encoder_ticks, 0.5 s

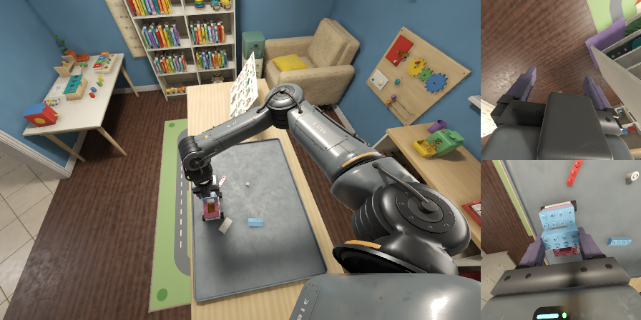R joints 81 39 -102 98 -73 -10 15, 465 -208 128, 1 0 -100, -73 -68 0, 62. L joints -12 109 -51 105 -25 5 101, 207 611 97, 0 0 -100, 0 -100 0, 94. Torso joints 562. Base. Head -55 58. Camera 200 -57 831, 31 -44 -85, -82 -58 0
2966,2493,883,3160,1222,1937,2217,62,1913,3290,1469,3245,1762,2105,3195,94,562,0,0,2048,1423,2704

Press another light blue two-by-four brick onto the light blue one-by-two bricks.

2957,2484,881,3147,1225,1935,2218,52,1913,3290,1468,3245,1763,2106,3195,94,562,0,0,2048,1424,2704
